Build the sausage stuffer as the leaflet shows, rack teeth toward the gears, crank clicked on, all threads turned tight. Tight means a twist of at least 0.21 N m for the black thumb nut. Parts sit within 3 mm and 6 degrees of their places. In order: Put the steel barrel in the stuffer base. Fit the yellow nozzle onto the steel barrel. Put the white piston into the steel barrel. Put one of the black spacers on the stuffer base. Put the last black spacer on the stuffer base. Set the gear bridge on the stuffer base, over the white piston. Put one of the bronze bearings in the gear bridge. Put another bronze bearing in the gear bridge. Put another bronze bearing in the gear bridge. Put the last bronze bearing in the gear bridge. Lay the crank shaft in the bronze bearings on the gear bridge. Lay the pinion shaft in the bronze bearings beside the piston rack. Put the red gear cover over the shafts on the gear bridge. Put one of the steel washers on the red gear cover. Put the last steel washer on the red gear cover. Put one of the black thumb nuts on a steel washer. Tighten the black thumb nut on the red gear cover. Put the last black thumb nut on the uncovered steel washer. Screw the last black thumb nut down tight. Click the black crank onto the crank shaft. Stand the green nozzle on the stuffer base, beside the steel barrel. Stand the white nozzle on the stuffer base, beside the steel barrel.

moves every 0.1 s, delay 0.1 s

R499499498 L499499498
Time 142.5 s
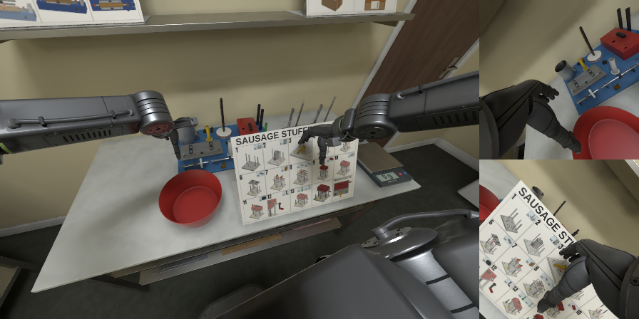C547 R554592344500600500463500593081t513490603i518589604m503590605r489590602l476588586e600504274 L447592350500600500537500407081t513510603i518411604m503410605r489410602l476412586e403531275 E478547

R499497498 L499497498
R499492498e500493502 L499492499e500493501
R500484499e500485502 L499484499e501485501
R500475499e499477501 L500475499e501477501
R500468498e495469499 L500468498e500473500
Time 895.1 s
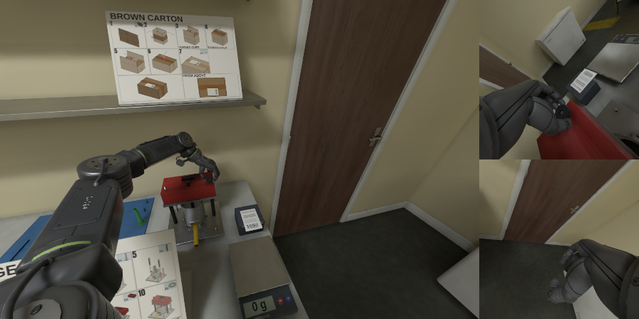C532 R611572291500600500550500587017t514519590i514560591m505537563r491534555l482533550e619540197 L465616397499600500400499493025t515479604i520442605m505441605r492467552l482467547e419562328 E530531

L500499497501436500500t499505500i500495500m500495500r500500501
L501499498502435498500t499508500i499493500m500493500r500500502l500500501
L502499498502436498500i499493500
L503498499502434498500i499497500m500497500l500500501
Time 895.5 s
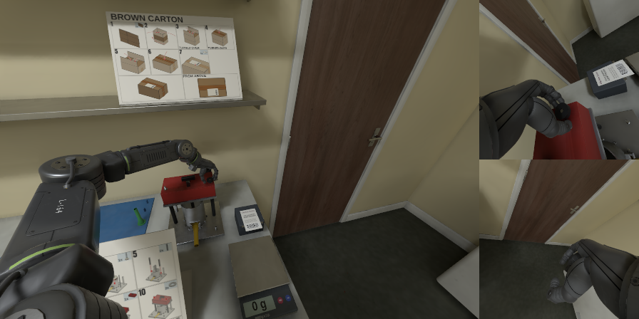C531 R612572291500600500550500587017t514519590i514560591m505537563r491534555l482533550e620540198 L464616397496600499426497433035t513483604i520436605m505436605r492467553l482467547e409558321 E530531

L502497499502431499500t500502500r499500502l500500501e512490508
L501497500503428499500t500498500i500504500m500503500l500501502
L501496501504426500500t500494500i500502500m500502500
L500497501503433501500t500499500m500501500
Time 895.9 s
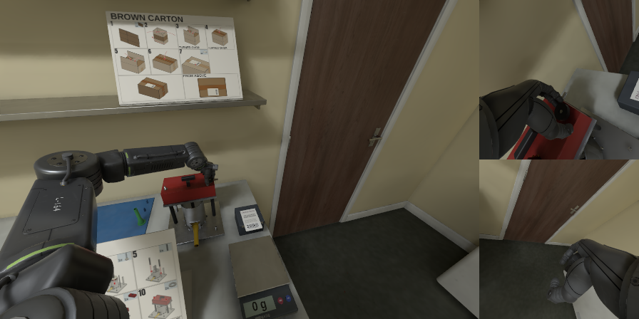C531 R612572291500600500550500587017t514519590i514560591m505537563r491534555l482533550e620540198 L465616396500600497492497400041t513487604i519434605m505433605r492467555l482467549e410555322 E530531

L500498500502455501500t500496500i500505500m500505500
Lt500496500i500510500m500510500
Lt500496500i500505500m500505500
L499499498500507501500t500497500i500505500m500505500e499497499
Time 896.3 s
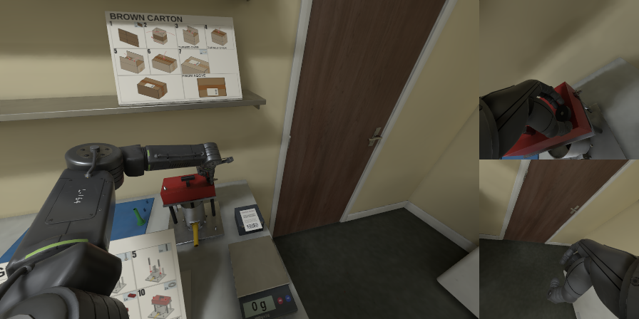C532 R611572291500600500550500587017t514519590i514560591m505537563r491534555l482533550e619540198 L465616397501600500547500412030t513482604i520440605m505439605r491467555l482468550e419554327 E530531

L499500498500530501500t500497500i500501500m500500499
L499500498500552501500
L499500498499566500500i500502499m500502499
L499499498499571500500t500492498i500506499m500506499r500499499l500499499e472506481
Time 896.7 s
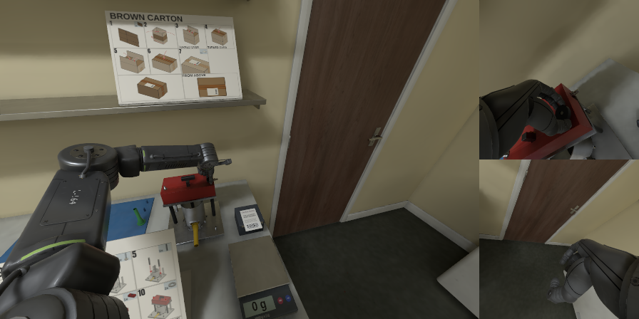C532 R611571291500600500550500587017t514519590i514560591m505537563r491534555l482533550e619540198 L465616397499600499525500403025t514479604i520442606m505441605r491467555l482468550e415554325 E530531

L498499499500570499500t500486496i499510498m500509498r500500497l501500498
L499498500501568498500t500485495i499511497m500510497l501499498
L499498500502566498500t500486496m500510497r500500498l501499498
L499498500502565498500r500500498l501500498
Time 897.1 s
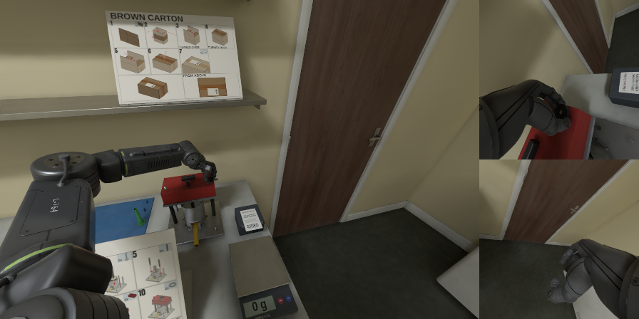C532 R612571291500600500550500587017t514519590i514560591m505537563r491534555l482533550e620540198 L465616396498600497450497413022t514477604i520443605m505442605r491467553l482467548e408556320 E530531

L499498500501567498500r500500498l500500498
L500497500500570497500r500500498l500500498
L501497499500557496500e545509527
L501497499501536496500r500500498l500500498
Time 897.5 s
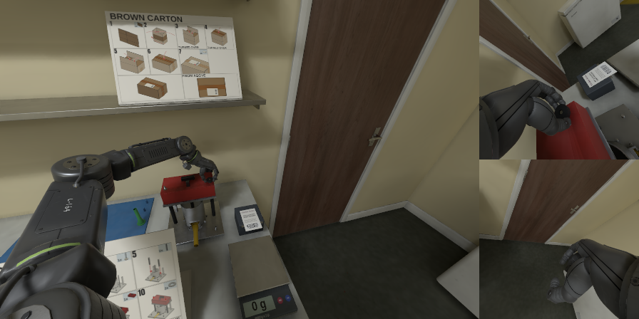C531 R611571291500600500550500587017t514519590i514560591m505537563r491534555l482533550e619540198 L465616397496600499405496469022t514477604i521443605m505442605r492467551l482467545e414560325 E530531

L501497498
hold
Li498508498r500499499l500499499
hold
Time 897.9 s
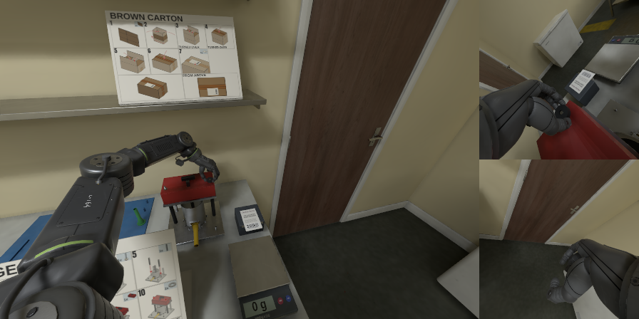C532 R611571291500600500550500587017t514519590i514560591m505537563r491534555l482533550e620540198 L465616397500600500400500499022t514478604i521444605m505443605r492467549l482467544e421561329 E530531

Lt499490497i499505499m500506498
L500498499t500498500i500501500m500501500r500501500l500501500
L500498500500492500500t500501500i501499500m500499500
L499498500500472501500t500501500i500499500m500498500
L499499499500451501500t500501500i500498500m500498500
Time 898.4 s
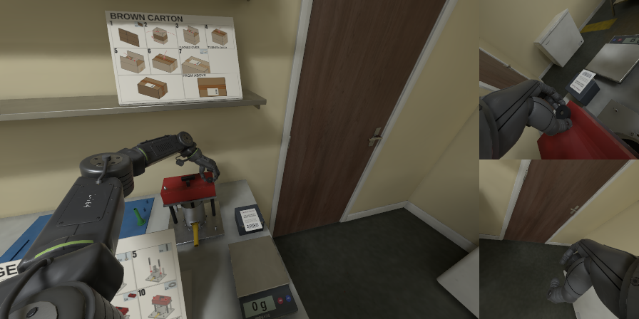C532 R611571291500600500550500587017t514519590i514560591m505537563r491534555l482533550e620540198 L465616397500600500400500495025t515480604i521442605m505442605r492467548l481467543e421561329 E530531

L499499498500439500500t500502500i500498500m500497500
L500499498501435499500t499506500i500493500m500493500r500500501l501500501
L501499498502435498500t499507500i499492500m500493500r500499504l501501503
L502498498502436498500t499506500r500500504l500499504
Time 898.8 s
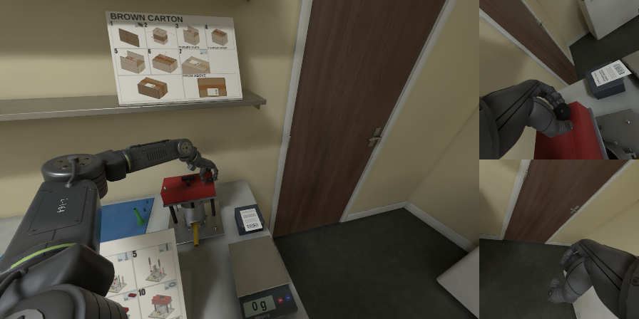C531 R612571291500600500550500587017t514519590i514560591m505537563r491534555l482533550e620540198 L464616397497600498424496435034t514483604i521437606m505437605r492467549l482467544e410558322 E530531

L503498499503434498500t499503500i499498500m500498500l500500504
L502497499503431499500t499499500i500501500m500501500r500499504
L501497500503427500500t499497500r500499503l501501503
L500497501503426501500t500491499i500503499m500504499r500499501l500500501
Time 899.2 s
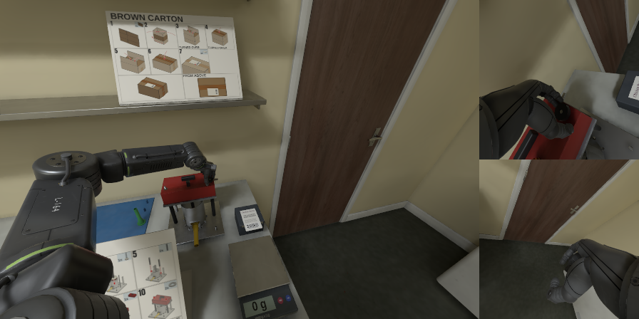C531 R612571291500600500550500587017t514519590i514560591m505537563r491534555l482533550e620540198 L465616397500600497487497401040t513487604i520433606m505434605r492467554l482467548e409555321 E530531

L500498501503440501500t500498500i500503500m500503500r500500501l500500501e539493523
L500499500502462502500t500496500i500508500m500505500
Lt500497500m500505500
L499499498500495501500m500505500
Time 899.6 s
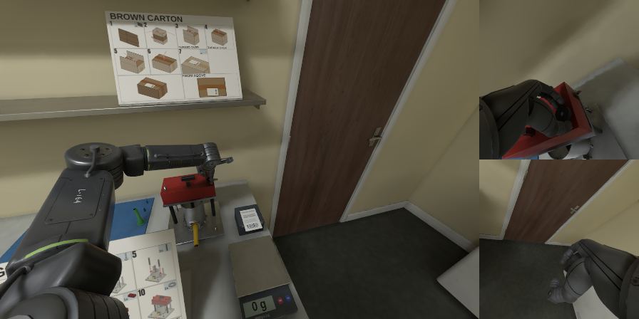C532 R611572291500600500550500587017t514519590i514560591m505537563r491534555l482533550e619540198 L465616397500600500546500411030t513481604i520439605m505439605r492466555l482467550e418554327 E530531

L498499498500514501500t500497500i500504500m500505500
L498499499500537500500m500501500
L499499499500557500500t500491498i499505499m500503499r500500498l500500499
L499500498500569500500t500485496i499507498m500505498l501500498
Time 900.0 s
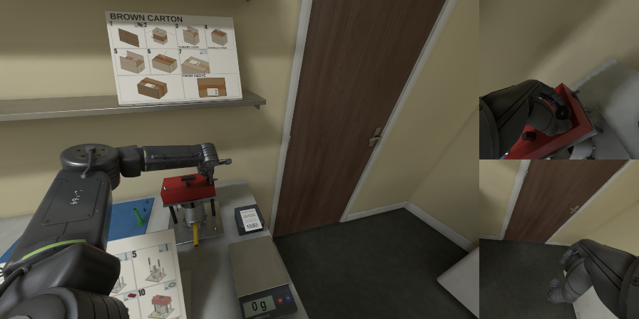C532 R611572291500600500550500587017t514519590i514560591m505537563r491534555l482533550e619540198 L465616397500600499528500404025t514480605i520443606m505442605r492466555l482467550e417554326 E530531

L498500498500572500500t500484495i499507497m500506497r500500497
L498499499500570499500t499484495i499510497m500509497l501500498
L498499500501567499500r500500498l500500498
L498498501501566498500t499486496r500500498l500500498e509506506
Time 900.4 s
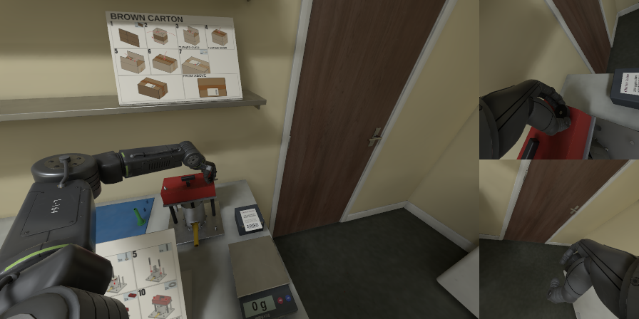C531 R612572291500600500550500587017t514519590i514560591m505537563r491534555l482533550e620540198 L465617397498600498453497412021t514476604i520443605m505442605r492466552l483467547e408556321 E530531

L498498501501567498500r500500498l500500498
L499498501501570497500
L500498500501568497500t498490497i499507498m500507498r500500499
L500498499501549496500t499497499i500502499m500502499r500500501
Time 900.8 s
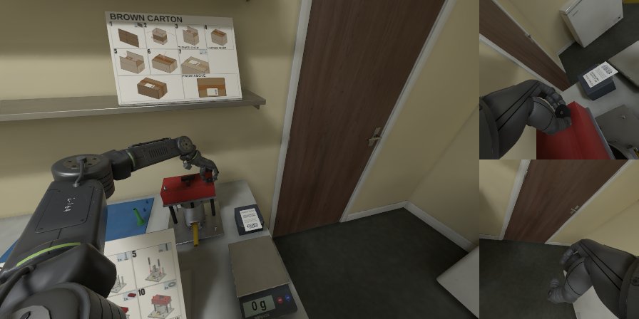C531 R611571291500600500550500587017t514519590i514560591m505537563r491534555l482533550e619540198 L464616397497600499406496467021t515477604i520443605m505443605r492466550l482467545e412559324 E530531

L500498499500522497500t499501500i500499500m500499500l500500501
L499498499500485499500t499501500i500499500m500498500
Re500499501 L499499499500456500500t498502500i500498500m500498500e468489482
L499499498501440500500t499502500i500498500m500497500
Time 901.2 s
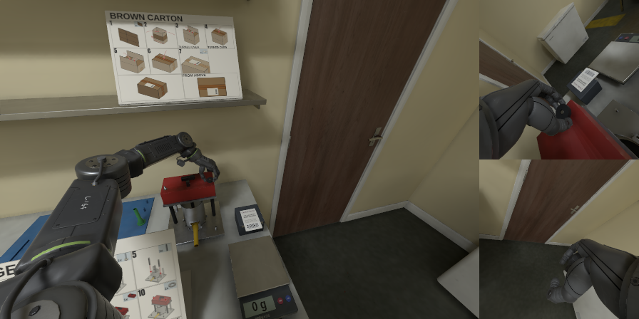C532 R611571291500600500550500587017t514519590i514560591m505537563r491534555l482533550e619540197 L465616397498600500401498485025t516479604i521441605m506441605r492467551l482467546e419561328 E530531

L500499498501435499500t499506500i499495500m500494500r500500501l500500501
L501499497502435498500t499508500i499493500m500493500r500500502
L503499498502436498500t498507500i499494500m500496500r500500503l500500502
L503498499503434498500i500497500l500500502
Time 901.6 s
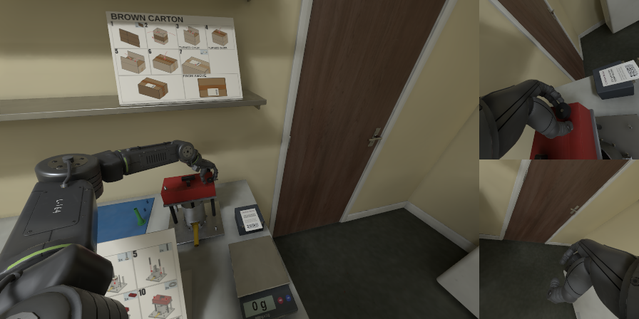C531 R612571291500600500550500587017t514519590i514560591m505537563r491534555l482533550e620540198 L464617397497600498435497424038t514485604i520434605m506434605r492467553l482467547e409557321 E530531

L502497500503431499500l500500502
L501497500503428500500t499498500i500501500r499500501l500500502
L501497501503426501500t500492500i499503500m500503500l500500501
L501497500503437501500t500498500i500502500m500502500l500500501
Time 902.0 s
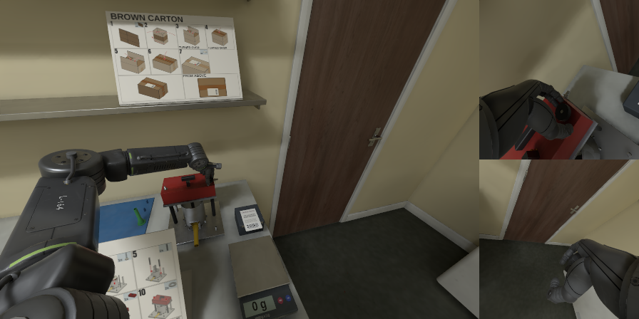C531 R612571291500600500550500587017t514519590i514560591m505537563r491534555l482533550e620540198 L465616397500600498505498400040t513486604i520433605m506434605r492467555l482467549e411555322 E530531

L500498500502460501500t500496500i500507500m500507500
Lt500497500i500510500m500505500
Li500505500m500505500
L499499498500511501500t500497500i500505500m500505500
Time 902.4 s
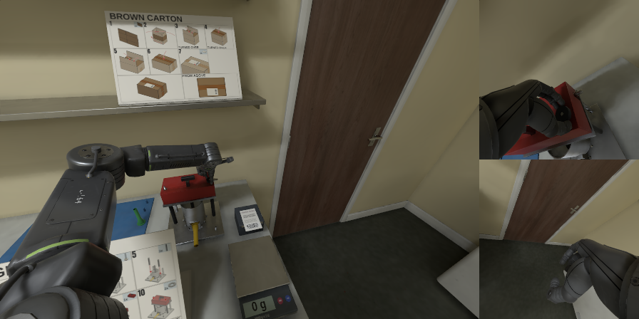C532 R611572291500600500550500587017t514519590i514560591m505537563r491534555l482533550e619540198 L465616397500600500548500412028t513481604i520442605m506440605r491467555l482467550e419554327 E530531

L499500498500535501500t500497500
L499500498500556500500t500501500i500501500m500501500
L499500498500568500500t500494499i499504499m500502499l501500499e467506479
L499499498500571500500t500487497i499507498m499506498r500500498l501500498
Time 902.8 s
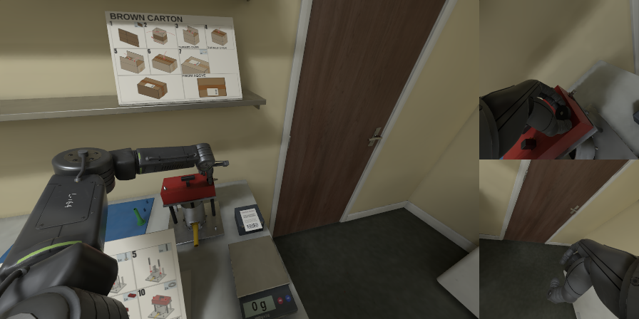C532 R611572291500600500550500587017t514519590i514560591m505537563r491534555l482533550e619540198 L465616397499600499512499401025t513481604i520443606m506443605r491467555l482467550e414555325 E530531

L499498499500570499500t500483495i499509497m499508497
L499498499501568499500t500485496i499510497r500500497l501500498
L499498500501566498500t500485496i499512497m500510497l501500498
L499498500501567498500r500500498
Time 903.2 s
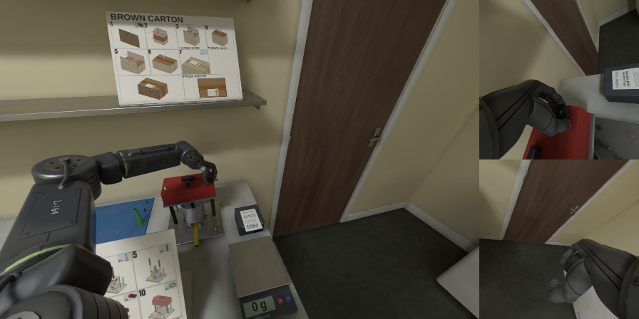C532 R612572291500600500550500587017t514519590i514560591m505537563r491534555l482533550e620540198 L465617396497600498439497421022t513478604i520443605m505443605r491467553l482467548e408557320 E530531

L500497500501570497500r500500498l500500498
L500497499501569496500t500488497i498509498m500507498e547511529
L501497499501551496500t500496499i499503499m500502499r500499500l501500500
L501497498501525497500t500501500i500500499m500499500r500500501l500500501
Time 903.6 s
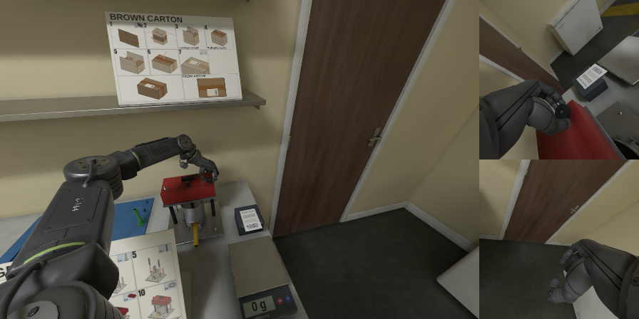C532 R611572291500600500550500587017t514519590i514560591m505537563r491534555l482533550e619540198 L464617397498600499401498483022t513478604i520442606m505443605r492467551l482467545e416561326 E530531

L500498498501489499500t500501500i500499500m500498500
L499498498500459501500t499502500i500498500m500498500l500500501
L499498498500441500500t499502500i500498500m500497500
L500498498501435499500t500505500i500494500m500494500r500500501
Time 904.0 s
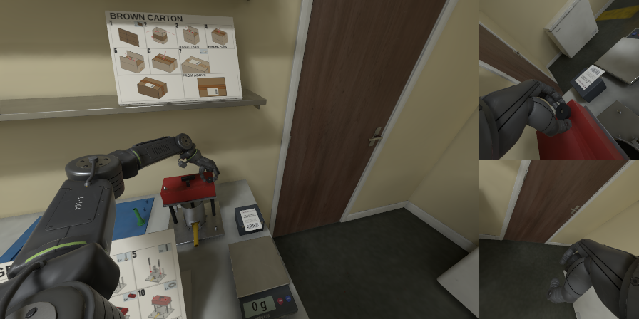C532 R611571291500600500550500587017t514519590i514560591m505537563r491534555l482533550e620540198 L464616397497600499404497471027t513480604i521440606m505440606r492467552l482467547e416560326 E530531

L501499498502435498500t500507500i499492499m500492499r500500502l500500501e478485483
L503499498502435498500r500499503
L503498499502434498500i500498500m500498500l500500501e499493499
L503497499503431499500l500500501
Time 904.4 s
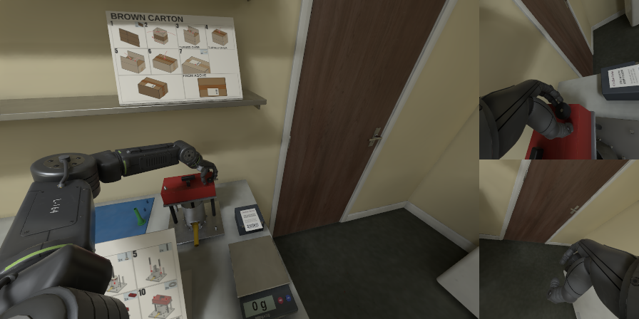C531 R612571291500600500550500587017t514519590i514560591m505537563r491534555l482533550e620540198 L465617397498600498448497415042t513487604i520432605m505432605r492467554l482467548e408556321 E530531

L502497500503428500500t499498500i500505500m500504500r500500501l500500502
L501497501504426501500t500494500i500502500m500501500
L500497501503436501500t500498500i500501500m500501500
L500498500503458501500t500496500i500505500m500506500
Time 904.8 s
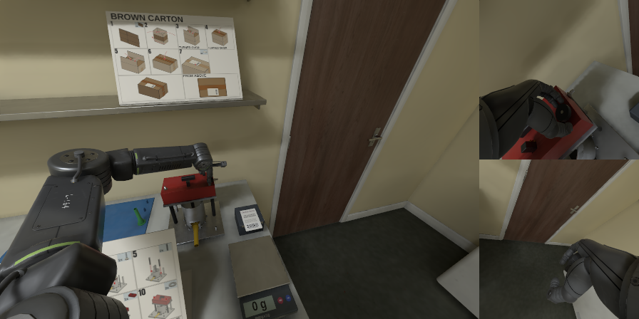C531 R612571291500600500550500587017t514519590i514560591m505537563r491534555l482533550e620540198 L465616397500600498523498403036t513484604i520435605m505435605r492466555l482467550e413555324 E530531

Lt500497500i500510500m500510500
Li500505500m500505500
L499499498500509501500t500496500i500505500m500505500
L499500498499532501500e481501489
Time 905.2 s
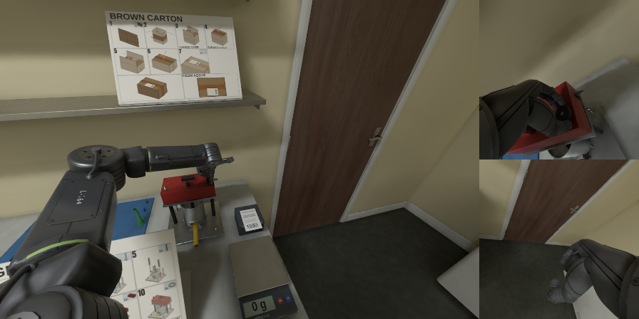C532 R611571291500600500550500587017t514519590i514560591m505537563r491534555l482533550e619540198 L465616397500600501548501412027t513481604i520442605m505442605r492466555l482467550e419555327 E530531

L499500499499554500500t500501500i500501500m500501500
L499500498499567500500t500494499i499502499m500502499r500500499
L499499498500571499500t500487497i499506499m500505498r500500498l501500498
L499498499501570499500t500482495i499509498m500508497r500500497
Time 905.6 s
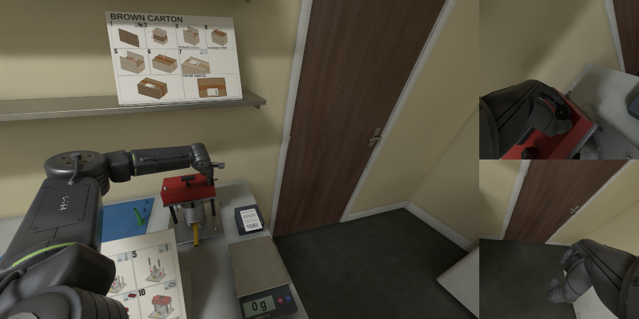C531 R611572291500600500550500587017t514519590i514560591m505537563r491534555l482533550e620540198 L465617397499600498494498400024t514479604i520442605m505443605r492466555l482467550e412556323 E530531

L499498500501568499500t500485496
L499498500501567499500t500485496i498512497m500510497r500500498l501500498e507505504
L500498500501567498500r500500498
L500497500501570497500r500500498l500500498
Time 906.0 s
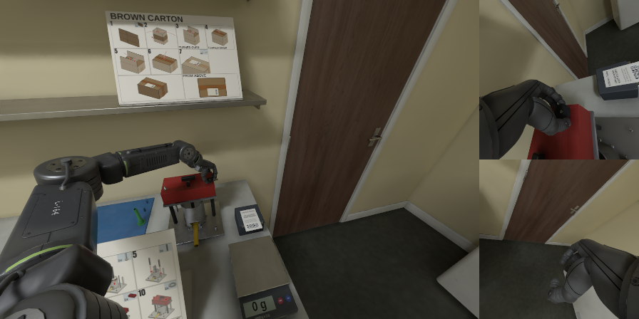C532 R612572291500600500550500587017t514519590i514560591m505537563r491534555l482533550e620540198 L465617397497600498427496432022t514477604i520442606m505443605r492466552l483467547e408558321 E530531

L501498499500570496500i499512497r500500498l500500498
L501497498501554496500
Lt499485495r500500498l500499498
hold
